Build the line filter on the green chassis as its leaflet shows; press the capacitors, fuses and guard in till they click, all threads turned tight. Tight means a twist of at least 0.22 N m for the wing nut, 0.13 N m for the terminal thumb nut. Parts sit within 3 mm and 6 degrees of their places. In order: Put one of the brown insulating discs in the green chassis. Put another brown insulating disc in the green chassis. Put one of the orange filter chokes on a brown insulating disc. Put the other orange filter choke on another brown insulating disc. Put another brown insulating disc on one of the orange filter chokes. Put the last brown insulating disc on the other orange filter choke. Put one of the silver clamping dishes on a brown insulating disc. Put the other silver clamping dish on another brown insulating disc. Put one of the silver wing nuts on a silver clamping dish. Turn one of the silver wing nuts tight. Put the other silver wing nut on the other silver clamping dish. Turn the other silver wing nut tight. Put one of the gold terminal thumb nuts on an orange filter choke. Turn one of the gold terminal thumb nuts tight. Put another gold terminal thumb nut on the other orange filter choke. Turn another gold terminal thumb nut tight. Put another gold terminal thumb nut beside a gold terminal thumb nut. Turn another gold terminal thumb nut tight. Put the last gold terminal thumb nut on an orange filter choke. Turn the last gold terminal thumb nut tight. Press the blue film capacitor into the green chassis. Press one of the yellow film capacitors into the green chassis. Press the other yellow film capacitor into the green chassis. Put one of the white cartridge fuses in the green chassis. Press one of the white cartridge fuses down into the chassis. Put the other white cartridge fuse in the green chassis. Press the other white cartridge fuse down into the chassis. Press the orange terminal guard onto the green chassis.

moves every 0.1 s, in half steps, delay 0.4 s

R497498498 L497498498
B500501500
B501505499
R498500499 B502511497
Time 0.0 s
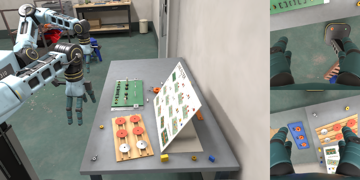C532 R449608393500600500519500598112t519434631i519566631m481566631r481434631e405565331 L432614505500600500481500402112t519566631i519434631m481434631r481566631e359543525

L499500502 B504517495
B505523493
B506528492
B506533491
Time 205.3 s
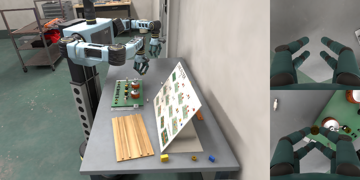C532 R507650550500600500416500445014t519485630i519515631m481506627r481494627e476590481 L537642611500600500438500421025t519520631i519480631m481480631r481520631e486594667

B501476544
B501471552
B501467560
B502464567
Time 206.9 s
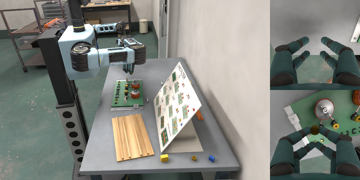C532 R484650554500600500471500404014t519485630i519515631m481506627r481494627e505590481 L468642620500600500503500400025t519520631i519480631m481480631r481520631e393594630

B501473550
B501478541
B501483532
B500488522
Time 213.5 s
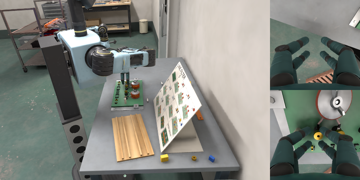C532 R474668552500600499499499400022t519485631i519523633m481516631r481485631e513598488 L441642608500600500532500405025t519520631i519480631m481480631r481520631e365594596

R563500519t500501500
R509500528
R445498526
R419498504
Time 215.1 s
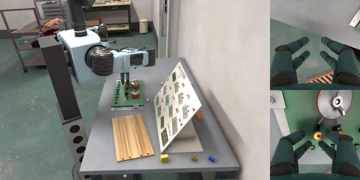C532 R474668552500600500499500400021t519485631i519523633m481516631r481485631e513598488 L441642609500600500532500405025t519520631i519480631m481480631r481520631e365595596

R562500518t500501500
R509500528t500507499
R445498526t500502500
R419498504
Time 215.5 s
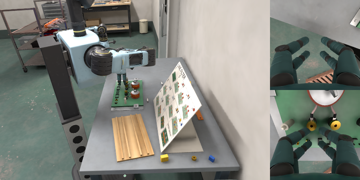C532 R477668548500600501499501400020t518479632i519515631m481516631r481485631e517597484 L440643609500600500533500405025t519520631i519480631m481480631r481520631e365594596

R435498476
R491498464i500492498
R555500470i500497499
R579500491
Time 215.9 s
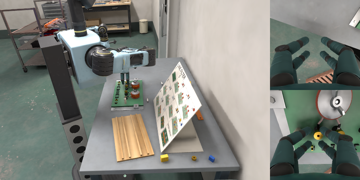C532 R474668552500600500499500400022t519485631i519523633m481516631r481485631e513598488 L441642609500600500532500405025t519520631i519480631m481480631r481520631e365595596

R563500519
R509500528t501507498
R444498525t500502499
R419498504
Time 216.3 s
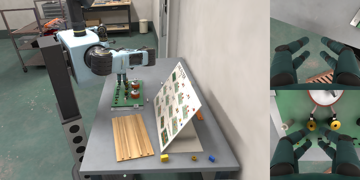C532 R477668548500600501499501400021t518479633i519516631m481516631r481485631e517597484 L440642609500600500533500405025t519520631i519480631m481480631r481520631e365594596

R435498476
R491498464i500492498
R555500470
R579500491i500499500
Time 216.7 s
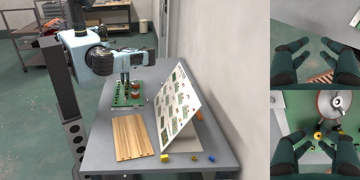C532 R474668552500600500499500400022t519485631i519523633m481516631r481485631e513598488 L441642609500600500532500405025t519520631i519480631m481480631r481520631e365595596

R562500518
R509500528
R444498525
R419498504
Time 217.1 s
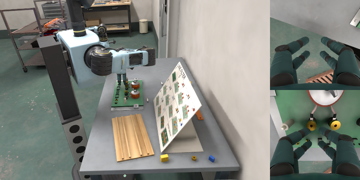C532 R477668548500600501499501400020t518479632i519515631m481516631r481485631e517597484 L440642609500600500533500405025t519520631i519480631m481480631r481520631e365594596

R435498476
R491498464i500492498
R556500468i500497499
R579500491
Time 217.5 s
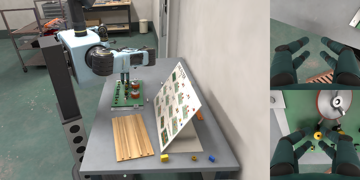C532 R474668552500600500499500400022t518485631i519523633m481516631r481485631e513597488 L441642609500600500532500405025t519520631i519480631m481480631r481520631e365595596

R561500519
R529500529
hold
hold
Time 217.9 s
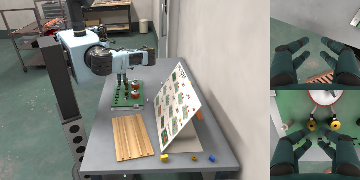C532 R477668548500600501499501400021t518478632i519516631m481516631r481485631e517597484 L440642609500600500533500405025t519520631i519480631m481480631r481520631e365594596

R497498501
hold
hold
hold
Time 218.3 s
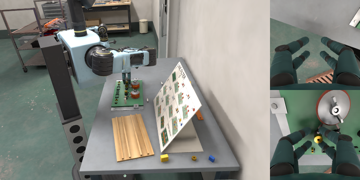C532 R481668552500600500499500400015t518485631i519515631m481516631r481485631e515597485 L440642609500600500532500405025t519520631i519480631m481480631r481520631e365594596

R459500499
R423500497
R423498480
R452498467
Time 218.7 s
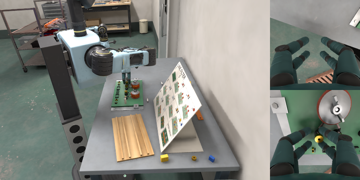C532 R481668552500600500499500400015t518485631i519515631m481516631r481485631e515597485 L440642609500600500532500405025t519520631i519480631m481480631r481520631e365594596

R522498467
R573500478
R573500506
R543502525
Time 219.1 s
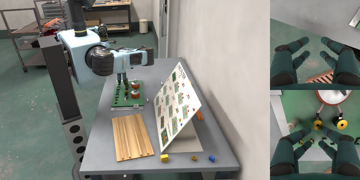C532 R470668550501600500499500400016t518485631i519517631m481516631r481485631e513597488 L440642609500600500532500405025t519520631i519480631m481480631r481520631e365595596

R476500530
R427498517t500501500
R425498489
R456496467
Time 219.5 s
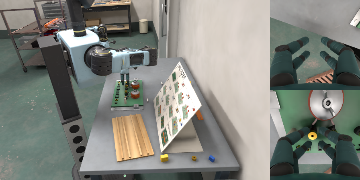C532 R481668550500600500499500400016t518484631i519516631m481516631r481485631e517597484 L441642609500600500532500405025t519520631i519480631m481480631r481520631e365594596

R523498465i500494499
R573500478i500498500
R573500506
R543502525
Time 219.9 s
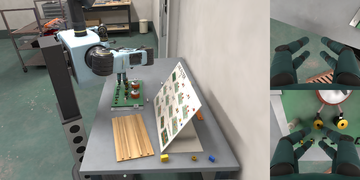C532 R470668550501600500499500400016t518485631i519517631m481516631r481485631e513597488 L440643609500600500532500405025t519520631i519480631m481480631r481520631e365595596

R474498529t501504499
R425498516
R425498489
R456498467i500493498
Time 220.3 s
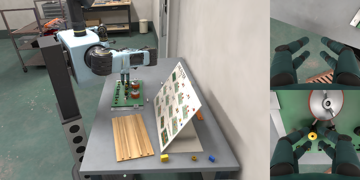C532 R481668550500600500499500400016t518484631i519515631m481516631r481485631e517597484 L441642609500600500532500405025t519520631i519480631m481480631r481520631e365594596

R525500466
R573500478
R572500508
R543500525
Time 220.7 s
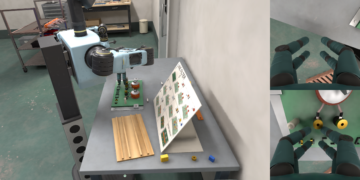C532 R470668550501600500499500400016t519485631i519517632m481516631r481485631e513597488 L440643609500600500532500405025t519520631i519480631m481480631r481520631e365595596

R474498529
R425498516
R430498489
R463498469
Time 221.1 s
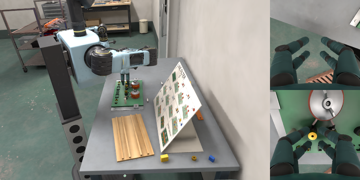C532 R481668550500600500499500400015t519484631i519515631m481516631r481485631e517596484 L441642609500600500532500405025t519520631i519480631m481480631r481520631e365594596

R523500465
R562500478
R560500508
R536500526
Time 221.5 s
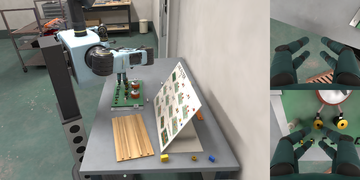C532 R471668550501600500499500400016t519485631i519517632m481516631r481485631e513597488 L440643609500600500532500405025t519520631i519480631m481480631r481520631e365595596

R480498526t500505499
R439498513t500501500
R440498488
R463498469
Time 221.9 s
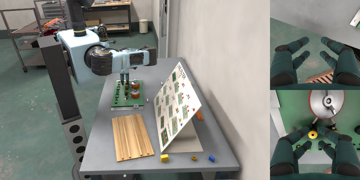C532 R480668550500600500499500400016t519484631i519515631m481516631r481485631e516596485 L441642609500600500532500405025t519520631i519480631m481480631r481520631e365594596

R519500467
R559500479
R560500508
R536500526
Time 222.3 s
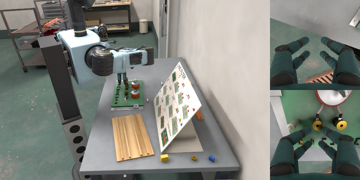C532 R471668550501600500499500400016t519485631i519517631m481516631r481485631e513597488 L440642609500600500532500405025t519520631i519480631m481480631r481520631e365595596

R479498527t500505498
R440498516
R440498488t500500499
R463498469t500499501
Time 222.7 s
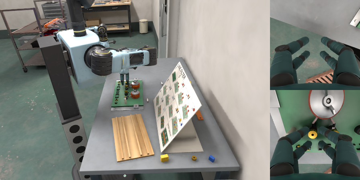C532 R480668550500600500499500400016t519484632i519515631m481516631r481485631e516596484 L441642609500600500532500405025t519520631i519480631m481480631r481520631e365594596

R519500467t500499501i500494499
R559500479i500498500
R559500507
R536500526
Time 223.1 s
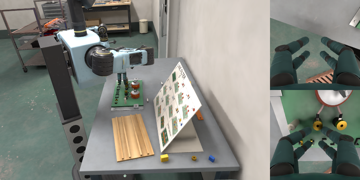C532 R471668550501600500499500400016t518485631i519517632m481516631r481485631e513597488 L440642609500600500532500405025t519520631i519480631m481480631r481520631e365595596

R479498527t501506498
R441498514t500502500
R440498488
R463498469t500499500i500493498
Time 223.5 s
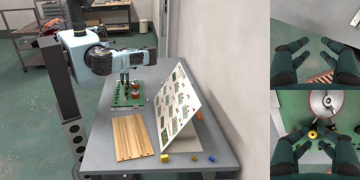C532 R480668550500600500499500400016t518483632i519515631m481516631r481485631e516596485 L441642609500600500532500405025t519520631i519480631m481480631r481520631e365594596

R519500467i500494498
R559500479i500498499
R559500507
R536500526t501506499
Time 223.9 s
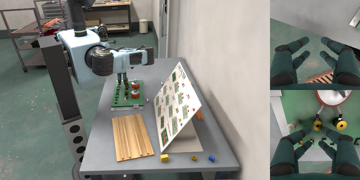C532 R471668550501600500499500400016t518485631i519517632m481516631r481485631e513597488 L440642609500600500532500405025t519520631i519480631m481480631r481520631e365595596

R479498527t501506499
R440498516t500497500i500505500m500504500r500495500
R437498498i500505500
R453498486
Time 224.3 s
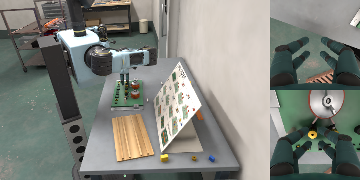C532 R480668550500600500499500400016t518483631i519515631m481516631r481485631e516596485 L441642609500600500532500405025t519520631i519480631m481480631r481520631e365594596

R481500484
R496500486
hold
hold
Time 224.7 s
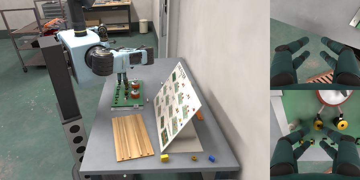C532 R471668551501600500499500400024t519481631i519521631m481519631r481480631e512597489 L440642609500600500532500405025t519520631i519480631m481480631r481520631e365595596

hold
hold
hold
R510500494500484500500t500499500m500501500
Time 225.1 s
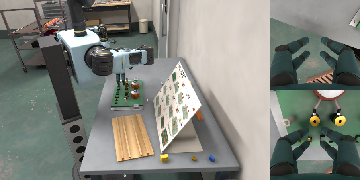C532 R471668550500600500499500400024t518480631i519521631m481520631r481480631e513597488 L440642609500600500532500405025t519520631i519480631m481480631r481520631e365594596

R521500492500464500500
R530500488500438500500
R530500485500422500500t500506500i500495500m500494500r500506500
R521500487500438500500
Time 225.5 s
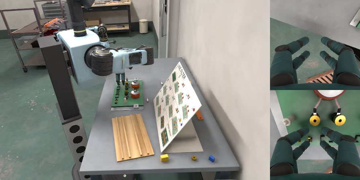C532 R471668550500600500501500400024t518480631i519520631m481520631r481480631e513597488 L440642609500600500532500405025t519520631i519480631m481480631r481520631e365594596

Rt500506500i500495500m500494500
Rt500501500i500498500m500494500r500506500
R499498497500498500500t500513495i500483493m500483493r500516493
Rt500523488i500468482m500470482r500530482
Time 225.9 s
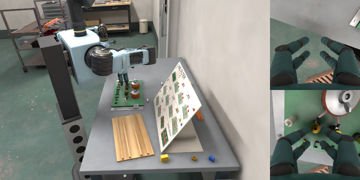C532 R476668548500600500538500408018t518484632i519518631m481517631r481483631e516595485 L440642609500600500532500405025t519520631i519480631m481480631r481520631e365594596

R499498497500502500500t500527484i500462475m500468476r500532476
R500498500500518500500t500524486i500465478m500475482r500525482
R499498502501536498500t500523487r500524483
R500498504501550498500t500524487i500463476m500474481r500526482
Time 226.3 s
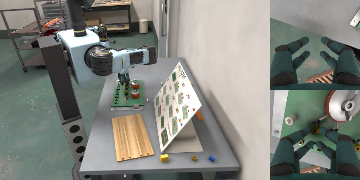C532 R476668548500600500543500410014t518486631i519516631m481505628r481494628e516595485 L440642609500600500532500405025t519520631i519480631m481480631r481520631e365594596

R499498506500554500500t500526485i500461473m500472478r500528479
R498498503500540500500t501527485r500529478
hold
hold
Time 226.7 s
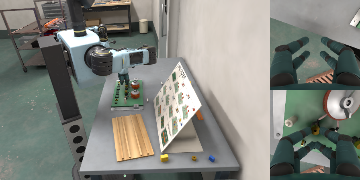C532 R476669549500600500528500404013t518486630i519515631m481505628r481495627e516595486 L440642609500600500532500405025t519520631i519480631m481480631r481520631e365594596

hold
hold
R500498500501530498500
R501498505503558499500
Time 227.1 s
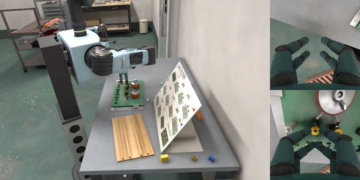C532 R475669549500600500511500401012t518487630i519515631m481504628r481495627e515596486 L440642609500600500532500405025t519520631i519480631m481480631r481520631e365594596

R501498510502582501500
R503496511502584501500
R501498505500560500500
hold
